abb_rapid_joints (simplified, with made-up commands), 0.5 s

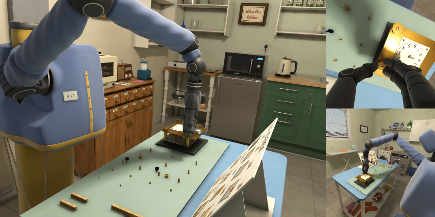R joints 125 7 -110 102 -68 31 69, 671 140 105, -1 0 -100, -43 90 1, 10, tips 0 -17 176, 15 15 177, -15 16 178. Torso joints 454. Base. Camera 1141 -782 472, -53 81 -26, 82 57 8
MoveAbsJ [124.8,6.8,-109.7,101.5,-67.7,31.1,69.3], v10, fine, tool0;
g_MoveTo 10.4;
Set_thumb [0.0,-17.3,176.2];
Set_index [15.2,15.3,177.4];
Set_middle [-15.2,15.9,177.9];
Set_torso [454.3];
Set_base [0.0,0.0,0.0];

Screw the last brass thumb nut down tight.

MoveAbsJ [120.4,7.8,-104.0,101.1,-74.5,27.7,124.0], v50, fine, tool0;
g_MoveTo 0.0;
Set_thumb [0.0,-13.9,175.2];
Set_index [15.2,13.8,177.5];
Set_middle [-15.2,13.9,177.1];
Set_base [0.0,0.1,0.0];
